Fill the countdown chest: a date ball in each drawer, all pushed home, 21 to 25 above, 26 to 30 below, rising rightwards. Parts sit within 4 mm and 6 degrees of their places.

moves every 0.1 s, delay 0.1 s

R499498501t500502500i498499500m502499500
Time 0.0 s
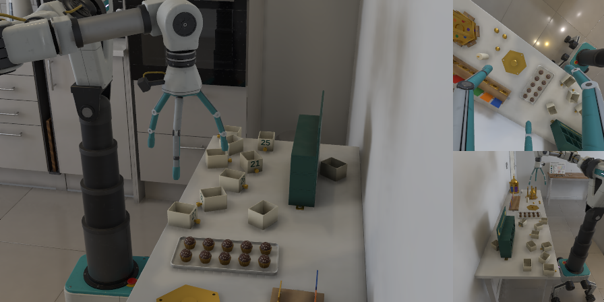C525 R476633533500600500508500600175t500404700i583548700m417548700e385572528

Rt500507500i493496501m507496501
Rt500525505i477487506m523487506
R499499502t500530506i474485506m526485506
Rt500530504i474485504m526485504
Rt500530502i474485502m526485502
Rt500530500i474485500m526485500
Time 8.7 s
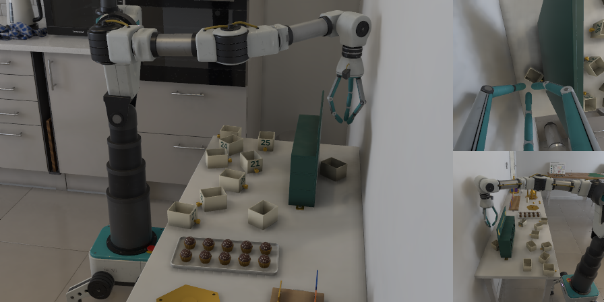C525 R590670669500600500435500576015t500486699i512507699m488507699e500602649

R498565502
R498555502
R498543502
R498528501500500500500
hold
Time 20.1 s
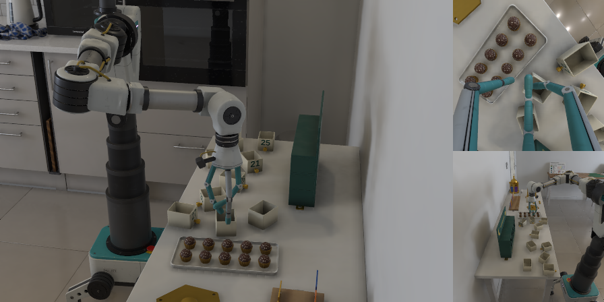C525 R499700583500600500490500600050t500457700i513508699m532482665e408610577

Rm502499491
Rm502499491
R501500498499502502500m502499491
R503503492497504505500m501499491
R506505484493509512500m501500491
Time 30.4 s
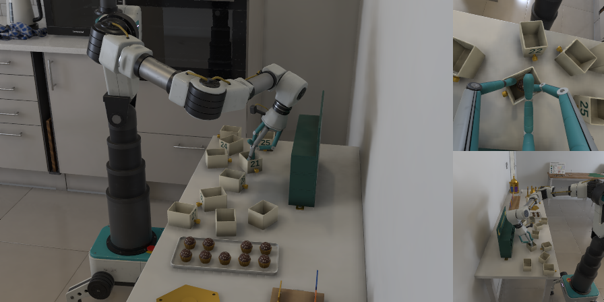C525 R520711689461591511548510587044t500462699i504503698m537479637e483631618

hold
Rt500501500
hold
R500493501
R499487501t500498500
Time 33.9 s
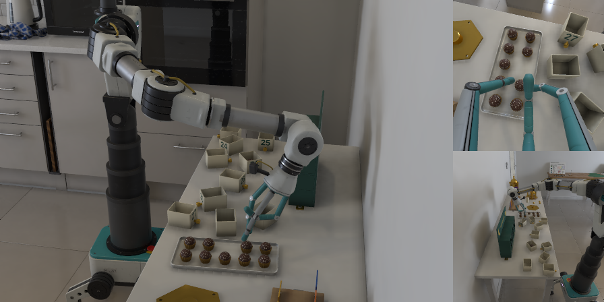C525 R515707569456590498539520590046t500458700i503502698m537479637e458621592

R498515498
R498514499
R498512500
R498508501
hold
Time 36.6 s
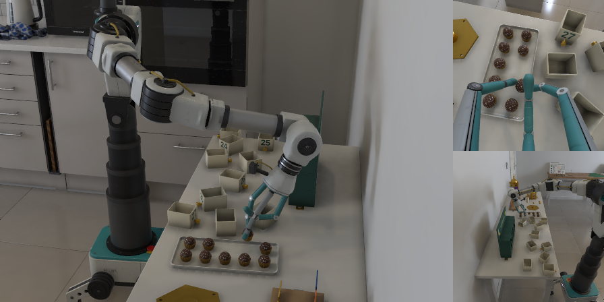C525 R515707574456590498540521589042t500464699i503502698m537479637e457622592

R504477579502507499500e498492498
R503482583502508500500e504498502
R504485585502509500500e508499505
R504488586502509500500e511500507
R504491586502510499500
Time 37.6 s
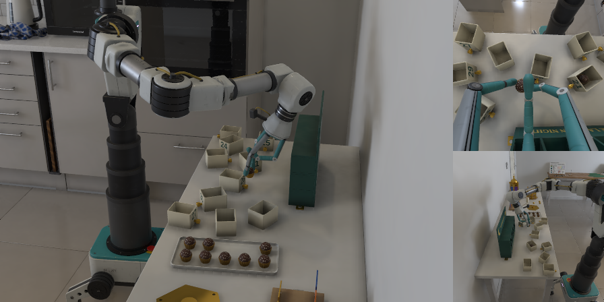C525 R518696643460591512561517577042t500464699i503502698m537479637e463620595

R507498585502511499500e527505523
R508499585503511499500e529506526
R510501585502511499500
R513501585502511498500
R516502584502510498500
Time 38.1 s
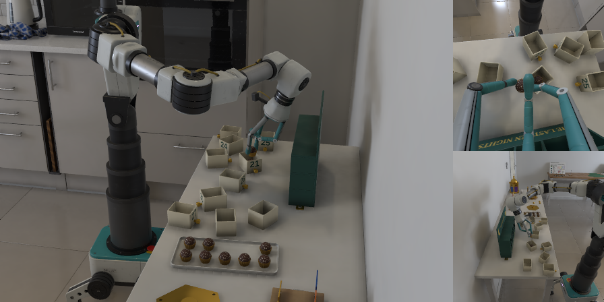C525 R522696679464591520573514567042t500464699i503502698m537479637e475622606

R519501583502510498500
R520501583502509499500e533507548
R522500582502509499500e532504551
R521500577501507498500
R520501570501506498500
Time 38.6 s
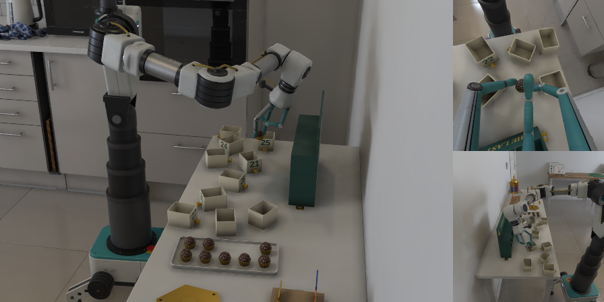C525 R530697714468591526581512557042t500464699i503502698m537479637e489626626

R515504552
R509507534
R504506517
R501504507
hold
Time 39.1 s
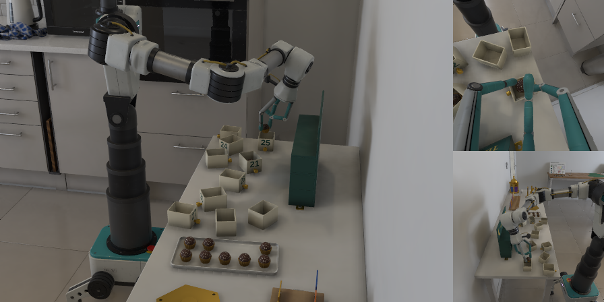C525 R535700731470591528583511554042t500464699i503502698m537479637e496628642

hold
hold
R500507500500501500500
R501515499500502500500
R502522499
R502524499
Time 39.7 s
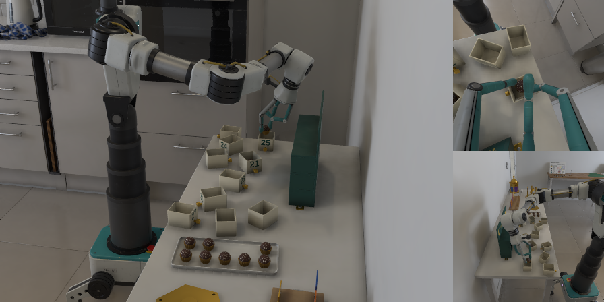C525 R536702731471591529584510553042t500464699i503502698m537479637e496629642

R501522500
R499518501
R499510501
hold
R499501501
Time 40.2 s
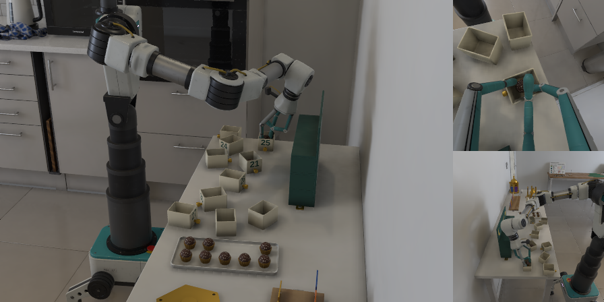C525 R536711731471591529584510553042t500464699i503502698m537479637e495634643

hold
hold
hold
Rt500492500i499500500
Rt500488500
Rt500487500i498500501
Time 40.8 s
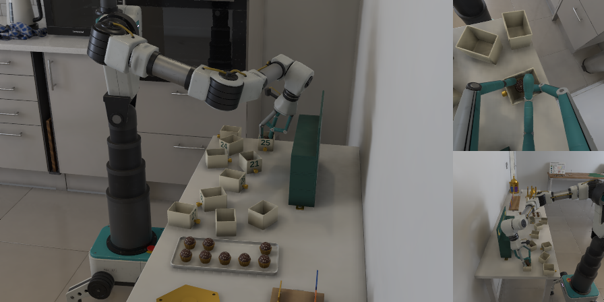C525 R536711731471591529584510553044t500460699i503501698m537479637e495634643

Rt500495500i500501501
Rt500501500i501503501
Rt500506501i502506501
Rt500511501i503508501
Rt500512500i503507500
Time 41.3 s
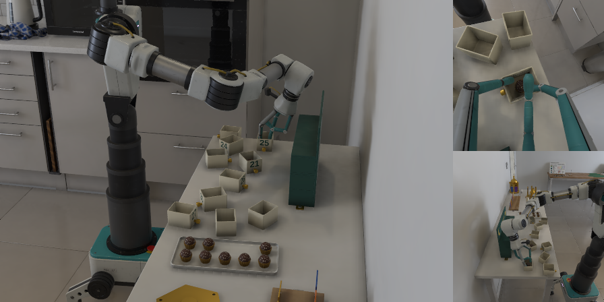C525 R536711731471591529584510553045t500459700i503503698m537479637e495634643

Rt500504499i503503499
Rt500496500i501498499
Rt500493500i499495499
Ri498495500
Ri498497500
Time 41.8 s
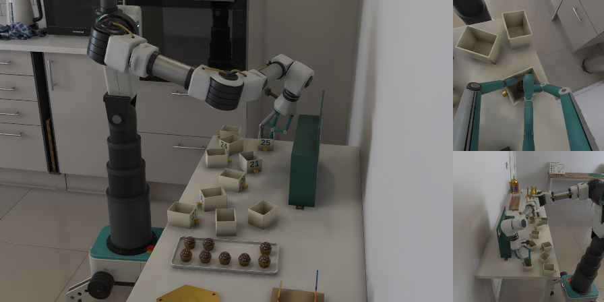C525 R536711731471591529584510553045t500461699i505503697m537479637e495634643

Rt500499500
hold
hold
R499492501
R499485501t500499500e502490498
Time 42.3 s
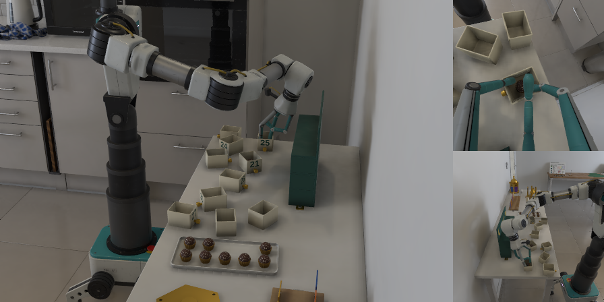C525 R536711731471591529584510553044t500460699i503502697m537479637e495634643

R499478500t500498500
R498476497
R495474484500499500500
R492474468500497500500
R489476448499494501500
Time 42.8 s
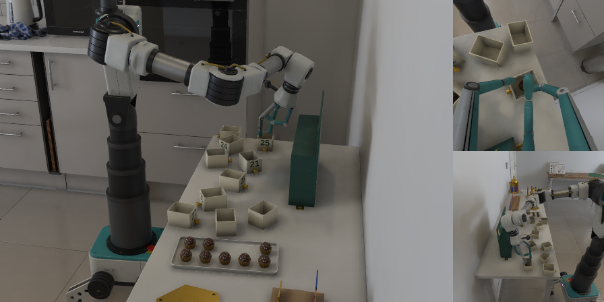C525 R536703728471591529584510553046t500458699i503502697m537479637e495629640

R485481433499491501500e480487455
R483488424499489502500e476489453
R481493420499488502500e473492454
R480496420498487502500e471493457
R479497420498486502500e471492460
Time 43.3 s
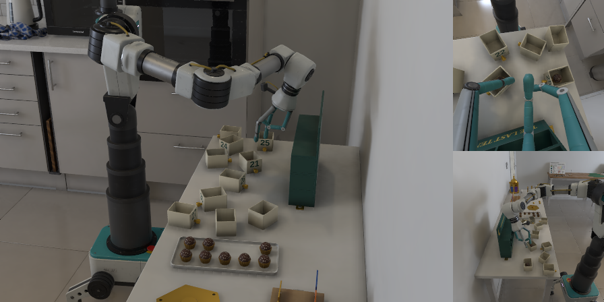C525 R530697698466591524576512564046t500458699i503502697m537479637e487625622

R478499420498486502500
R478500420498485502500
R477501421498485501500
R477501421498484501500
R479501421498484501500e470494473
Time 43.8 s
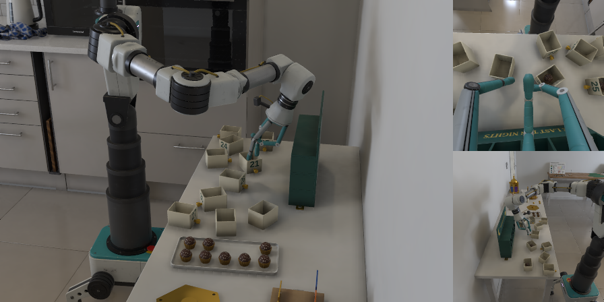C525 R521697664461591514561514578046t500458699i503502697m537479637e474622605

R482502420497484502500e472493477
R487503419497484502500e475495481
R492503419497484501500e480496485
R498504418497484501500e484497489
R503504418497485501500
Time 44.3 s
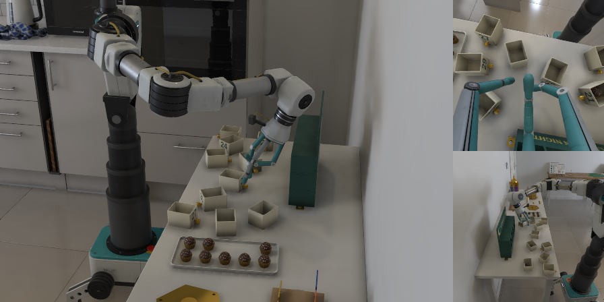C525 R516699629457590503542517589046t500458699i503502697m537479637e462620595

R507504418498486501500
R509504419498486500500
R510505419498487500500
R511505419497488500500e510501507
R512505424497489500500e514501510
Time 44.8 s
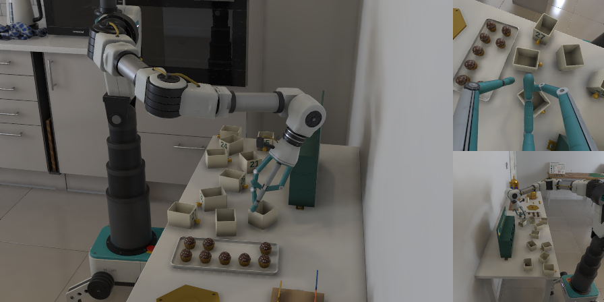C525 R520701593457590493524519595046t500458699i503502697m537479637e459620593

R512505432497491499500e520502513
R509507450498494499500
R506508468
R502507485
hold
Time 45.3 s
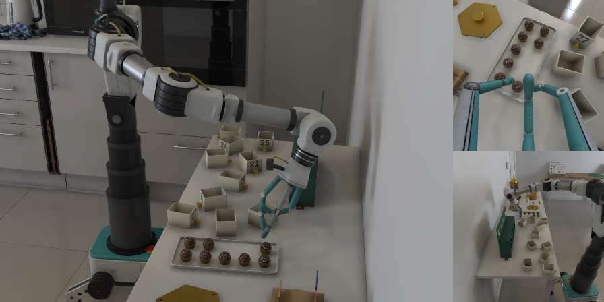C525 R525705570458590487515520597046t500458699i503502697m537479637e465621598

hold
R499498501
hold
hold
R500505500
R501512498500499500500
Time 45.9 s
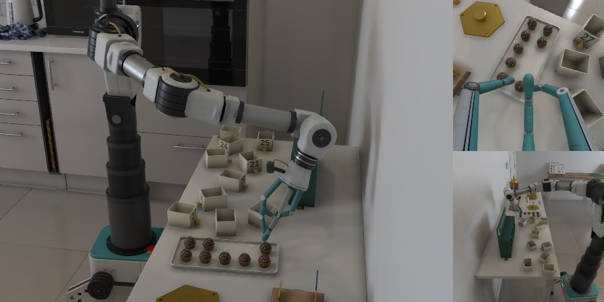C525 R525705568458590487514521597046t500458699i503502697m537479637e466621598

R501516497
R500517498
R499516499
R498514500
R499508501
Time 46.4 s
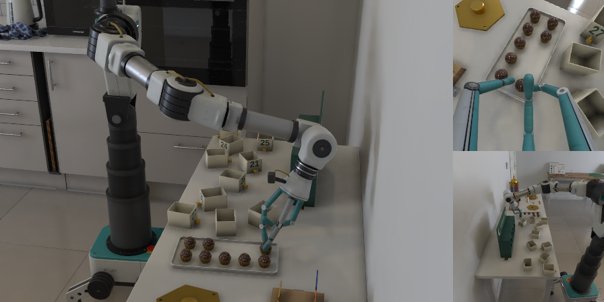C525 R526712567458590486513521597046t500458699i503502697m537479637e468624601

hold
R499500502
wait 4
R498498502
hold
hold
Rt500506500
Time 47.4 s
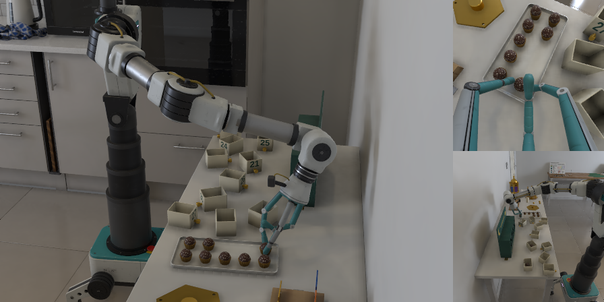C525 R526714567458590486513521597046t500458699i503502697m537479637e469626601

R498498502
hold
Rt500506500
Rt500508500i499498501
Rt500509500i499497501
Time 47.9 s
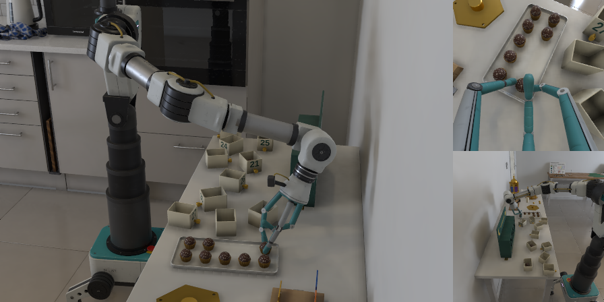C525 R526714567458590486513521597043t500464700i503503698m537479637e469626601

Rt500508499i498495500
Rt500506498i497492498
Rt500504498i496490496
hold
hold
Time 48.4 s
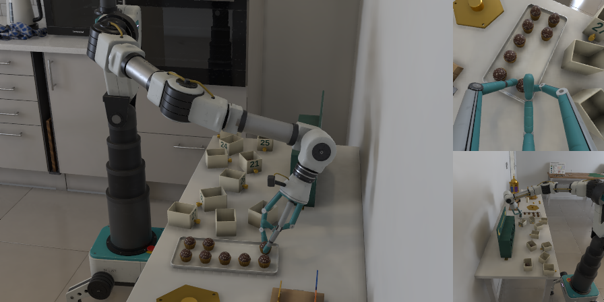C525 R526714567458590486513521597041t500465699i503503698m537479637e469626601

R498498501
hold
hold
R498492502
R498485504
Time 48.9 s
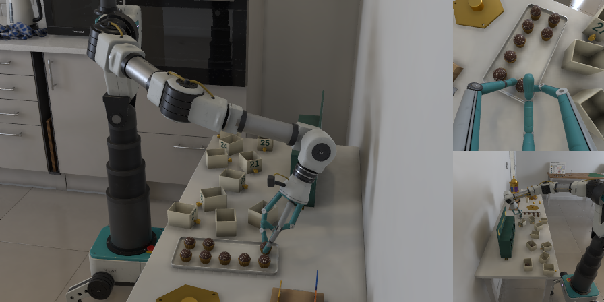C525 R526714567458590486513521597041t500464699i502502698m537479637e468626601

R496475511500499500500
R493469522501497500500
R488467540501495500500
R484470557502493500500e476486481
R481476569503491500500e479489484
